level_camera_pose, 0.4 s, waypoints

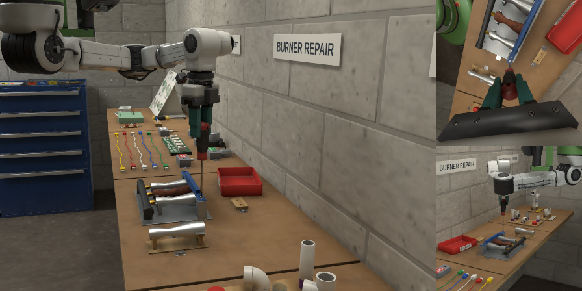R -44 236 1137, -1 100 0, 64 1 77, 31. Base. Camera 481, 0 23 97, 100 -1 0
R489559534499600500564501577031 B500500500

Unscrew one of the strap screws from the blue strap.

R489559535500600500599500490000
